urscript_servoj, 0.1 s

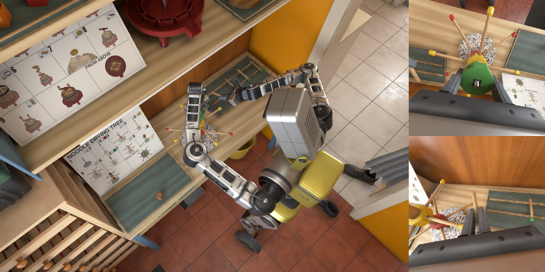R joints 66 56 -77 123 32 -64 -116, 515 -174 222, 75 15 -64, 19 -98 0, 9. L joints 100 7 -96 62 -79 91 -137, 525 12 273, 0 0 -100, 20 98 0, 60. Torso joints 489. Base. Camera 41 527 1471, 29 -33 -90, -78 -62 -2
servoj([1.1570, 0.9741, -1.3382, 2.1411, 0.5563, -1.1219, -2.0255]) # right
rq_move(235) # right
servoj([1.7492, 0.1160, -1.6709, 1.0836, -1.3786, 1.5815, -2.3847]) # left
rq_move(117) # left
set_torso([0.489])
set_base([0.000, 0.000, 0.0000])

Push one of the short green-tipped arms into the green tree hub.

servoj([1.2290, 0.9534, -1.3146, 2.2597, 0.6794, -1.1781, -2.0864]) # right
rq_move(255) # right
rq_move(140) # left
set_base([0.000, 0.000, 0.0003])
